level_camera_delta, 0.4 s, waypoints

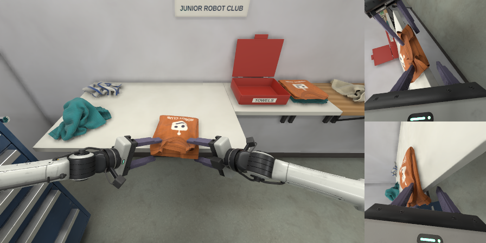R 48 488 403, -62 50 61, 36 87 -35, 76. L -108 485 403, 60 50 62, -35 87 -35, 75. Base. Head 0 40. Camera 1250, 0 64 76, 100 0 0

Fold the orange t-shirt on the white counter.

R501502485499500500499 L500500485500500500499 B500500500 E500500
